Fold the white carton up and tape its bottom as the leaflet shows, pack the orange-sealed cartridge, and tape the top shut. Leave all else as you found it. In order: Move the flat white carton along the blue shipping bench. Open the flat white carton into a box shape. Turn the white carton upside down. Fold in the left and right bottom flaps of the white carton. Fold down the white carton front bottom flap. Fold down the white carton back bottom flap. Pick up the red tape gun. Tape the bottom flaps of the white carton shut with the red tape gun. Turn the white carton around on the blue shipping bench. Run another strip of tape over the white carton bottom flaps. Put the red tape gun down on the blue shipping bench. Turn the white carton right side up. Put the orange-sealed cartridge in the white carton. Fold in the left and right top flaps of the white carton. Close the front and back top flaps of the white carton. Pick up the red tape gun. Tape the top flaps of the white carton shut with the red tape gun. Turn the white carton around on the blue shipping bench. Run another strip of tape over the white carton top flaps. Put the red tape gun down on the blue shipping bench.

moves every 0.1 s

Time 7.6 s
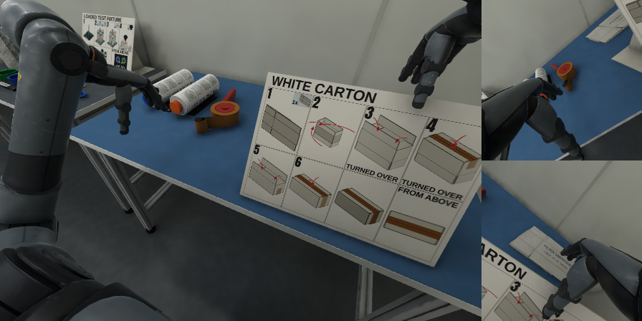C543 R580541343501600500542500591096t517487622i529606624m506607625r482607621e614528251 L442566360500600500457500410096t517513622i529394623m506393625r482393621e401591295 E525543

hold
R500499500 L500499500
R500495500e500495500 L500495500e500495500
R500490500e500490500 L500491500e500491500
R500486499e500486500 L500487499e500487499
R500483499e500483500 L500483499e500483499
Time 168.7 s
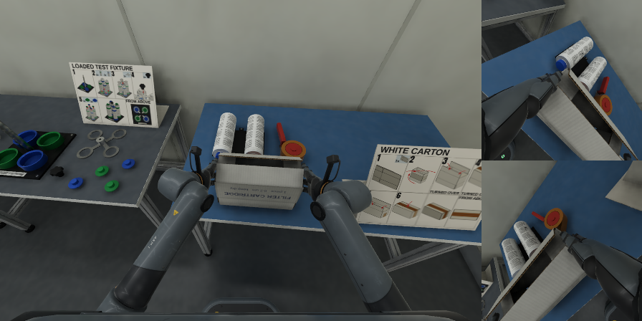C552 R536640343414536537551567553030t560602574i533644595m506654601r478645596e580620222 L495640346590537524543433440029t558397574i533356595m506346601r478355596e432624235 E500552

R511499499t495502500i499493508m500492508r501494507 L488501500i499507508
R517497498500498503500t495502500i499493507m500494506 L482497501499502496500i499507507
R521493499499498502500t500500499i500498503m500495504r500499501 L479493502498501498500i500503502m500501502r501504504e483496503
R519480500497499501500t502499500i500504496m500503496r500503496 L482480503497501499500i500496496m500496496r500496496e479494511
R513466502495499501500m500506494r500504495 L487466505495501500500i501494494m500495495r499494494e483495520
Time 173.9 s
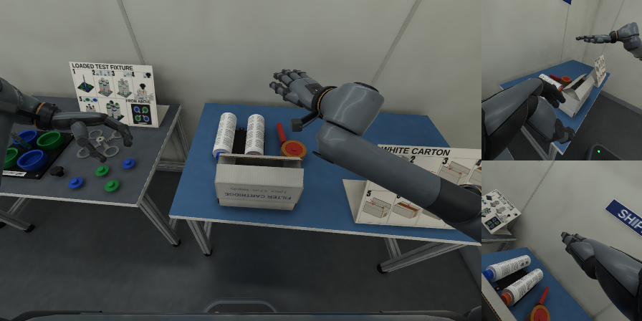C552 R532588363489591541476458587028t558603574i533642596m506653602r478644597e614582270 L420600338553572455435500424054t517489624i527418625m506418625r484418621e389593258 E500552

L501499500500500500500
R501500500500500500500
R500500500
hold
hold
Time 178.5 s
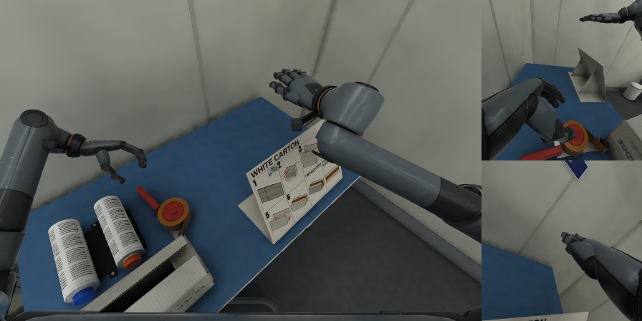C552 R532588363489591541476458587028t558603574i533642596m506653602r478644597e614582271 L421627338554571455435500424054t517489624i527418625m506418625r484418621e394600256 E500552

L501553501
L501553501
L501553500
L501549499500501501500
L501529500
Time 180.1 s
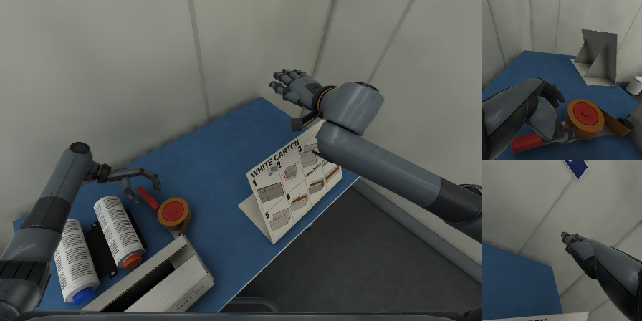C552 R532588363489591541476458587028t558603574i533642596m506653602r478644597e614582271 L421658339553572454435500424054t517489624i527418625m506418625r484418621e401605261 E500552

L500511497
L500522495
L501524495500499500500
L500521497
L500519498500500500500
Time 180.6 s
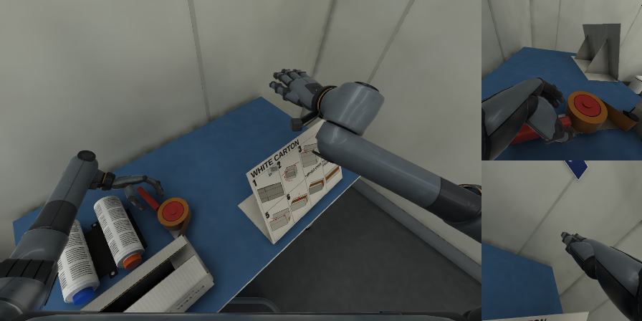C552 R532588363489591541476458587028t558603574i533642596m506653602r478644597e614582271 L421667337553572455435500424054t517489624i527418625m506418625r484418621e404607262 E500552

L500517499
L500516500
L500514500
L500509500
hold
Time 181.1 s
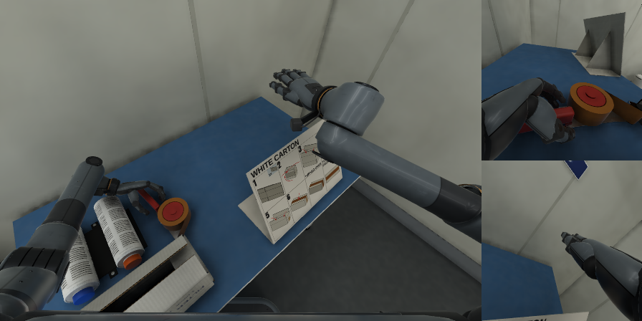C552 R532588363489591541476458587028t558603574i533642596m506653602r478644597e614582270 L421676337553571455435500424054t517489624i527418625m506418625r484418621e407606267 E500552

hold
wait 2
Lt500497500i500503500m500503500r500503500
Lt500495500i500505500m500505500r500505500
Lm500505500
Lt500496500i500505500m500505500r500505500
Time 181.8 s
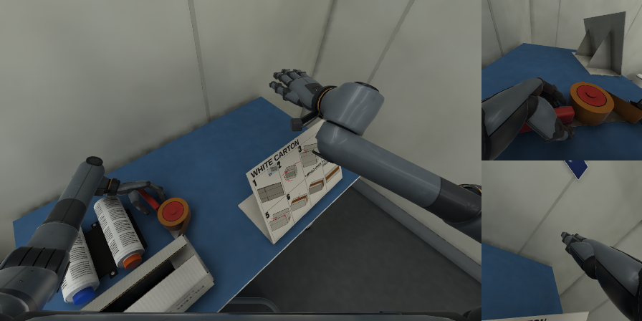C552 R532588363489591541476458587028t558603574i533642596m506653602r478644597e614582270 L421676337553572455435500424048t517486624i526421625m506421625r485421621e407606267 E500552

Lt500496500i500505500m500505500r500505500
Lt500496500i500505500m500505500r500505500
Lt500496500i499505500m500505500r500505500
Lt500495500i500505500m500505500r500505500
Lt500495500i499505500m500505500r500505500
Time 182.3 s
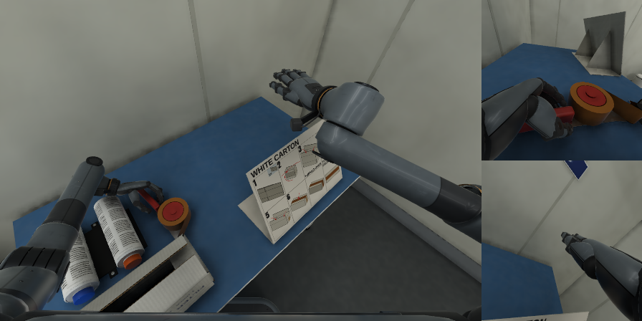C552 R532588363489591541476458587028t558603574i533642596m506653602r478644597e614582271 L421676337553572455435500424034t517480624i526430625m506430625r485429621e407606267 E500552

Lt500495500i499505500m500505500r500505500
Lt500495500i499505500m500505500r500505500
Lt500495500i499506500m500505500r500505500
Lt500495500i499506500m500501500r500505500
Lt500494500i499506500m500499500r500505500
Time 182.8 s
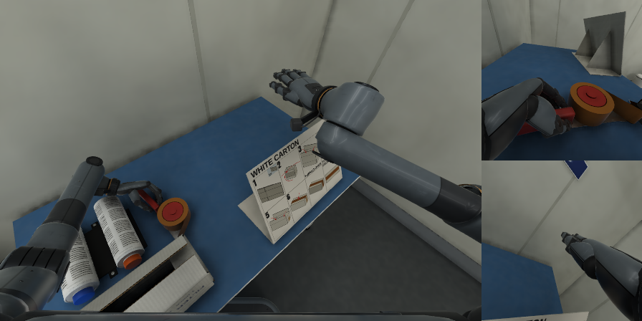C552 R532588363489591541476458587028t558603574i533642596m506653602r478644597e614582270 L421676337553572455435500424020t517473624i525437625m506436625r486436621e407606267 E500552

L500500499t500493498i500504499m500503499r501507500
Lt502478492i499512495m500508497r500503499
Lt504466485i498519492m500511496r500506498
Lt505462483i498521491m500510496r501507497
Lt505462483i498522491m500511496r500506498
Lt505463483
hold
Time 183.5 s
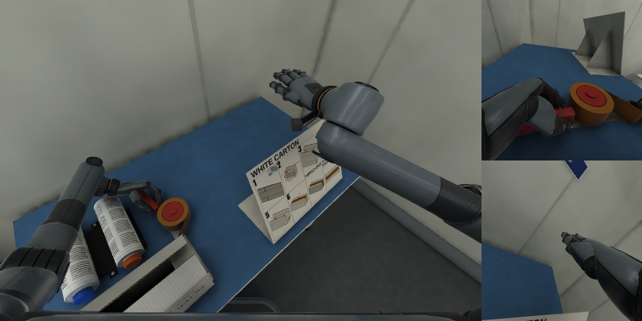C552 R532588363489591541476458587028t558603574i533642596m506653602r478644597e614582271 L421676337553572455435500424016t517471623i525439625m506438624r486438621e407606267 E500552

hold
L500489501
L500478501
L500472500
L500470500
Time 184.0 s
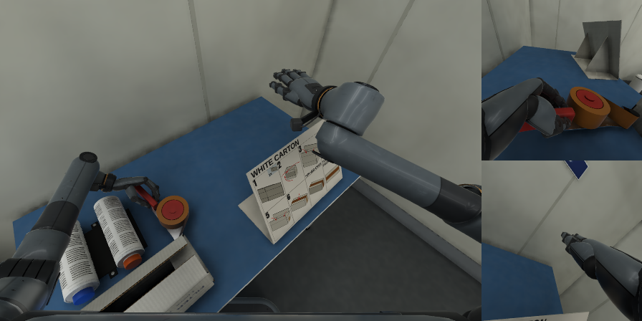C552 R532588363489591541476458588028t558603574i533642596m506653602r478644597e614582270 L421667337553572455435499424016t517470623i525438625m506438624r486440621e404607262 E500552

L500466500
L500462500
L499456501
L500452501
L500449500e487490493
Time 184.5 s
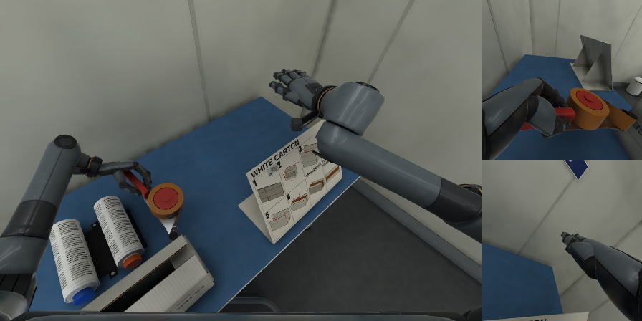C552 R532588363489591541476458587028t558603574i533642596m506653602r478644597e614582270 L421644337552573455435500424016t517470623i525438625m506438624r486440621e399605255 E500552

L500448500e487489495
L500447500e489489498
L500448501
L500448501
L500447501
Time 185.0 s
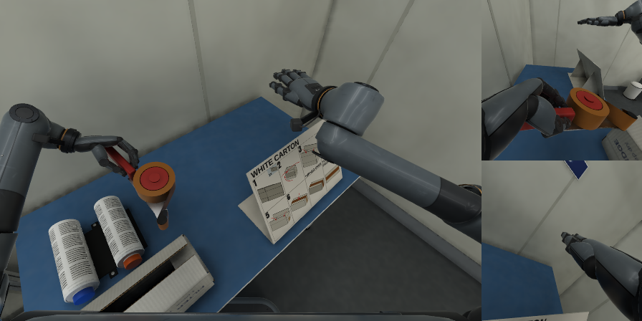C552 R532588363489591541476458588028t558603574i533642596m506653602r478644597e614582270 L421616337552573455435499424016t517470623i525438625m506438624r486440621e392599254 E500552

L500447500
L500447500
L500448500e487479507
L500452500e484474505
L500469500e490483503
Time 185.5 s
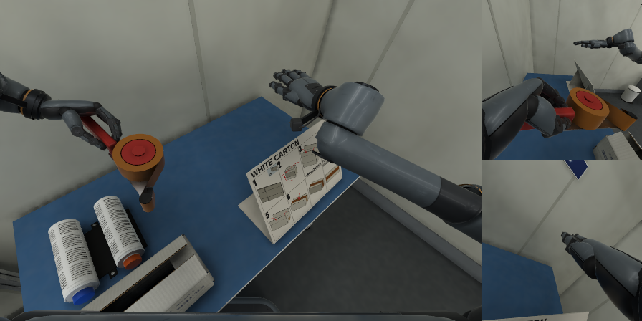C552 R532588363489591541476458587028t558603574i533642596m506653602r478644597e614582270 L421589337552573455435499424016t517470623i525438625m506438624r486440621e386588258 E500552

hold
hold
hold
Li498524490
hold
hold
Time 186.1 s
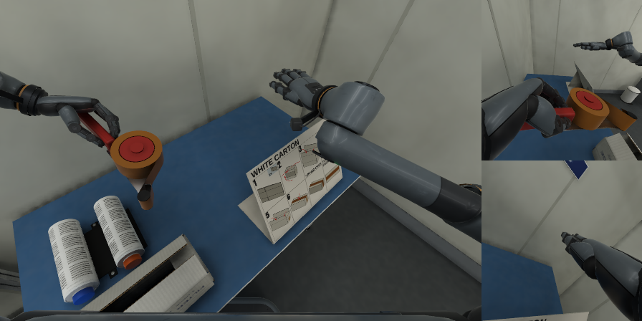C552 R532588363489591541476458587028t558603574i533642596m506653602r478644597e614582270 L421588337553572455435499424016t517470623i525438625m506438624r486440621e385587258 E500552

L501499499500500498500
hold
hold
hold
B499500503
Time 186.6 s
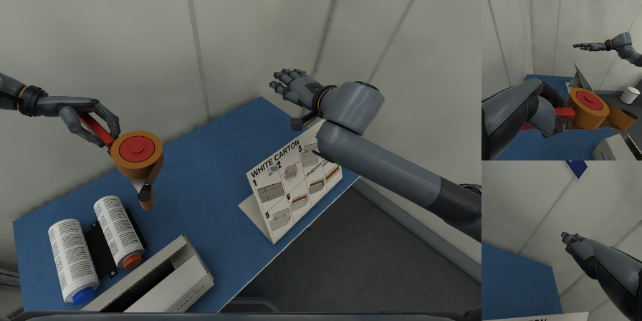C552 R532588363489591541476458587028t558603574i533642596m506653602r478644597e614582270 L421588337553572455435500424016t517470623i525438625m506438624r486440621e385587258 E500552

B494500511
B486500522
R498498497 L497498496 B479499531
B473499537
B467499543
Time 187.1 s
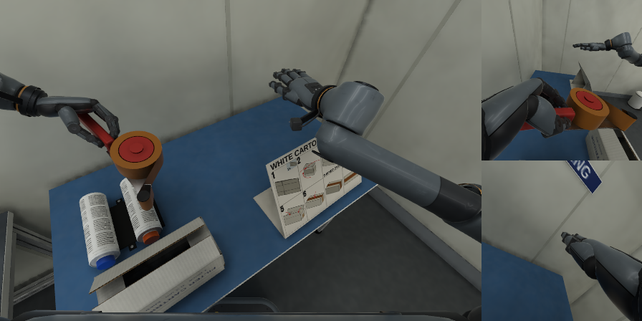C552 R532588363489591541476458588028t558603574i533642596m506653602r478644597e616582270 L421589337553572455435500424016t517470623i525438625m506438624r486440621e386587262 E500552

B462499550
B458499558
R500499499 L501498499 B455498566
L499498497 B453498571
B453498573
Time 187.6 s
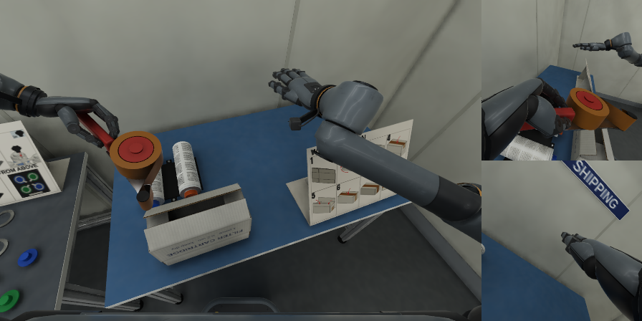C552 R532588363489591541476458588028t558603574i533642596m506653602r478644597e616582270 L421588336553572455435500424016t517470623i525438625m506438624r486440621e387587264 E500552

B453498572
L502498500499499500500 B455498571
L503498500 B458498567
Lt504464484i498524489m500510496 B461499562
B465499555
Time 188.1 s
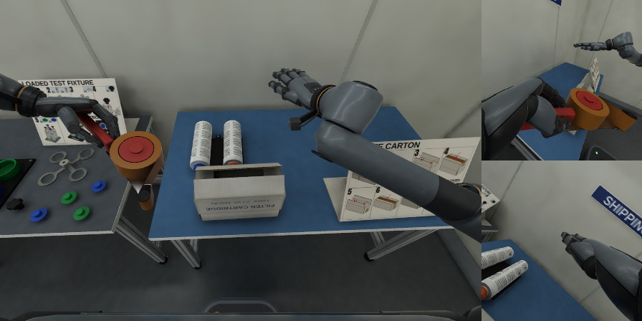C552 R532587363489591541476458587028t558603574i533642596m506653602r478644597e615582271 L421588337553572455436500423016t517470623i525438625m506438624r486440621e386587262 E500552

B471500547
R502501501 L502499502 B476500538
B484500527
L503499503499501499500 B491500517
R503502502
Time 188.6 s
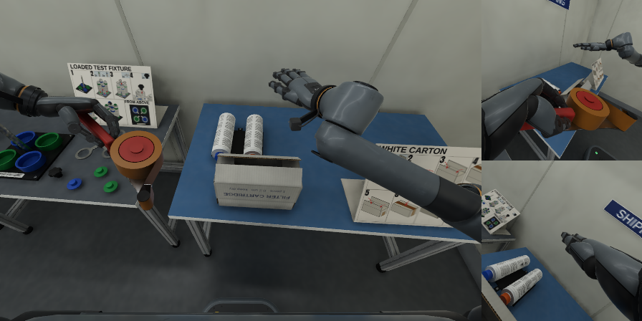C552 R532587363489591541476458587028t558603574i533642596m506653602r478644597e614582272 L421588337553572455435500424016t517470623i525438625m506438624r486440621e385587259 E500552

hold
hold
hold
R500498498 L500498498
hold
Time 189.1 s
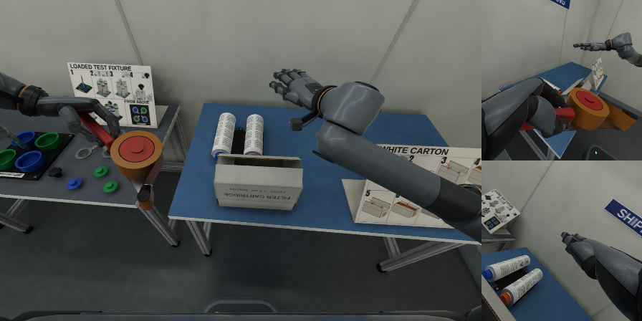C552 R532588363489591541476458587028t558603574i533642596m506653602r478644597e614582271 L421588337553571455435500424016t517470623i525438625m506438624r486440621e385587259 E500552

hold
L500499501500500499500
hold
hold
R504512492499499500500 L523492503511505502500
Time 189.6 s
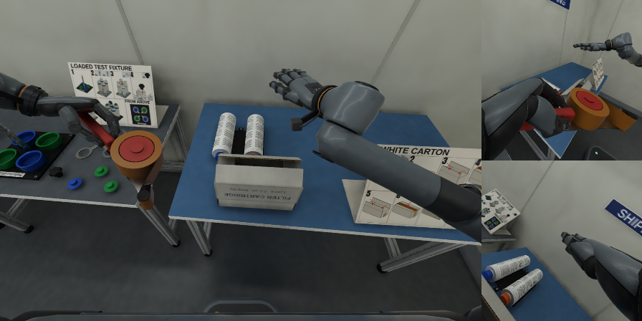C552 R532588362489591541476458587028t558603574i533642596m506653602r478644597e614582270 L422588337552573456435501424016t517470623i525438625m506438624r486440621e385587258 E500552

R509524486499497500500 L546486507521511505500
R512529484499497499500 L556483507525513506500
R512529484499497499500 L556483507526513506500
R511529484498497500500 L554484508526513505500
R509529484498497500500 L552485508525513505500
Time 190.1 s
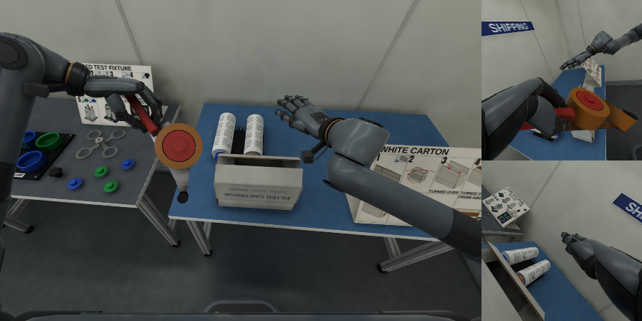C552 R538604354487592537471461587028t558603574i533642596m506653602r478644597e618584257 L451581343534593486417523449016t517470623i525438625m506438624r486440621e390590266 E500552

R508528485498497499500 L551485507525513505500
R509528485498497499500 L552485507526513505500
R511529484498497500500 L554485507526513505500
R511529485499497500500e505496479 L553486507525512505500
R510529485499497500500e504496481 L552487507526513505500
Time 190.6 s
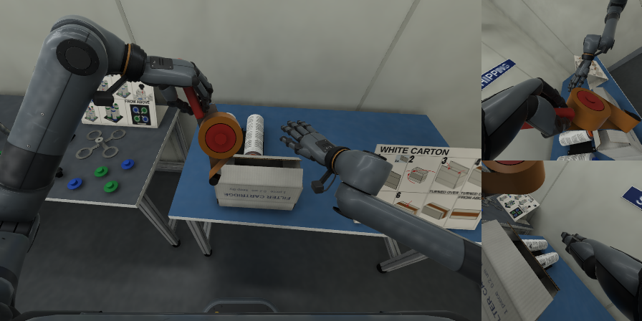C552 R543620346486593534465463586028t558603574i533642596m506653602r478644597e621584245 L479574348524594525405528485016t517470623i525438625m506438624r486439621e397589279 E500552

R510529485498497499500e502499481 L551487507526513505500
R509528485498497499500 L549487507525512505500
R508529486498497500500 L545488506523511505500
R506530490 L530492503515507503500
R503530495 L513496501506503500500
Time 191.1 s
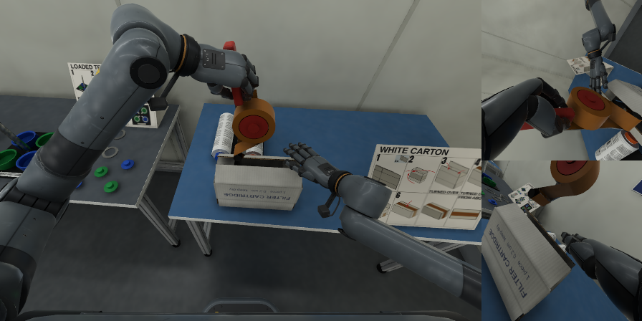C552 R547637339485594531461466585028t558603574i533642596m506653602r478644597e620586235 L500569352523582553403520512016t516470623i525438625m506438624r486438621e406586290 E500552

R499528495 L502498501502501499500
R498525493
R499522492
R500521491i500499501
R501523491i500499502
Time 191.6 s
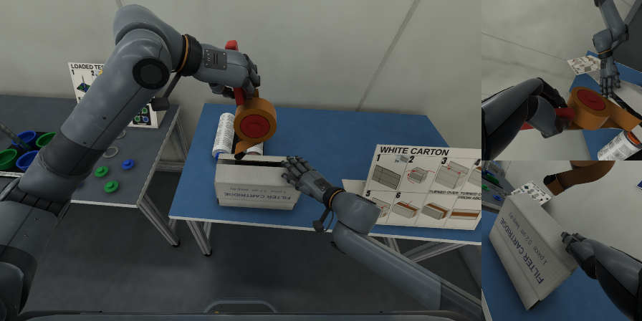C552 R547648336485593533461464585030t558603574i534645592m506655599r478644597e615594229 L501569353524581554403520512016t516470623i525438625m506438624r486438621e408586291 E500552

R501524492i500499502
R501528492m500497503
R501527495m500496505 L500499500501500500500
R501520496 L500499500
Rt499501500i499494508m500496506r500496505 Lt505465484r500507497
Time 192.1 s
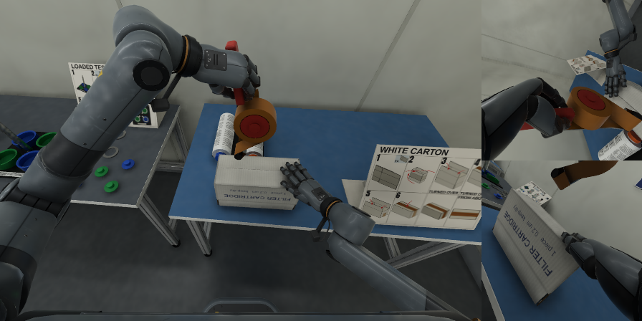C552 R546656335484592535462461584033t557603574i534648590m506657596r478648593e610600224 L501569352523581554403520512016t516470623i525438625m506438624r486438621e408586291 E500552

Ri499494508m500494507
Rt501500500i499493509m500494508r501495506
Ri499492510m500493508r501494507
Ri499491511m500493509r501494507
Rt502499500i499491511m500493508r501493508
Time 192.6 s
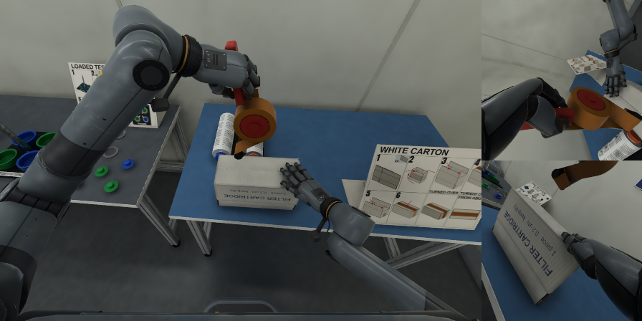C552 R547656334484592535462461584031t557604574i534646593m506656598r478647594e610601224 L501569352523581554403520512016t517470623i525438625m506438624r486439621e408586291 E500552

Ri499490512m500492509 L501499501
Ri499489512r501493508
Rm500491509r501493508 L501499501
Ri499489511m500490510r501493508
Rt499500500m500490510r501493508
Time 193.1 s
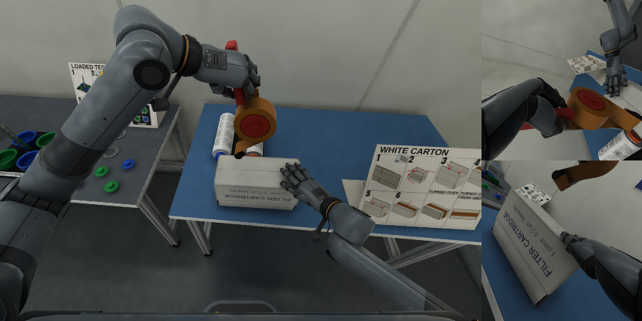C552 R546655335484592536462460584029t559603574i533643596m506654600r478645597e610601223 L501569353523581554403520512016t517470623i525438625m506438624r486439621e408586291 E500552

L509506500500500499500
Rm500490510r501493507 L523518498502499498500
R502513497 L533527497503498497500
Rm500490510 L535529496503498497500
Rm500489511 L527526497503499497500
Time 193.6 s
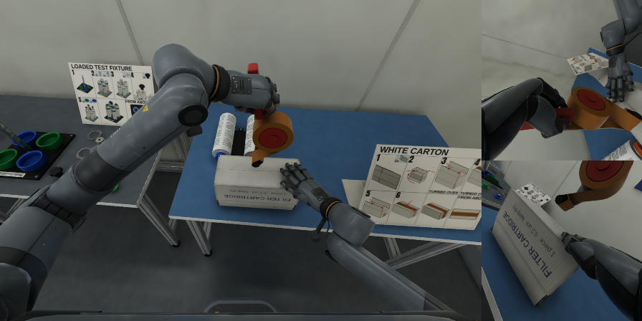C552 R546655335484592537462460583029t558603574i533643596m506653600r478644597e609601223 L514581351525578558403523511016t517470623i525438625m506438624r486439621e413592290 E500552

L517522498
L508519499
Rm500489511 L503516500
Rr501494506 L501515501
Rm500489512 L501515501
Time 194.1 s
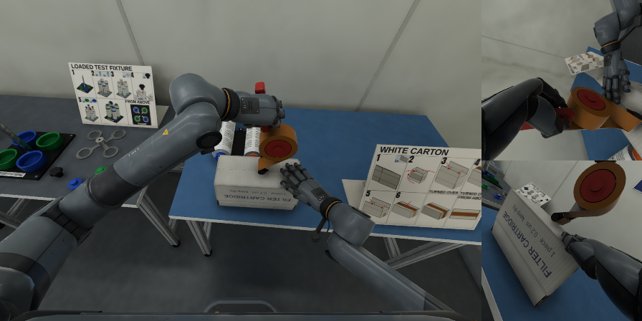C552 R546655335484592537462460583028t558603574i533643596m506653601r478644597e609601223 L517590351526577559404524511016t517470623i525438625m506438624r486439621e415597286 E500552

L494511501
L484504502e489504490
Rm500489511 L476503502t506465485
L474503503
L474503504
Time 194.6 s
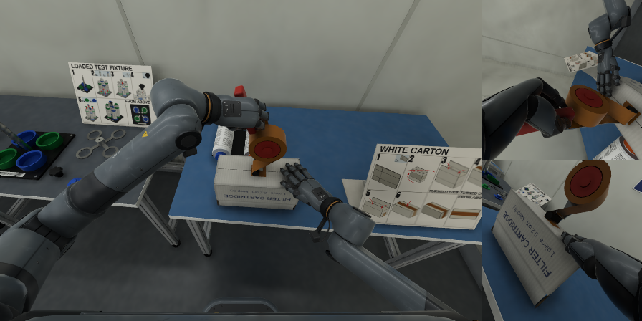C552 R546655335484592537462460583028t558603574i533643597m506653601r478644597e610601223 L507592352526576559404525511016t518471624i525438625m506439624r486441620e408598281 E500552

Rm500490510 L475502504
L475502504t504463484m500508497r500503499
L474502504
Rm500489510r501494507 L474502504
L475502504
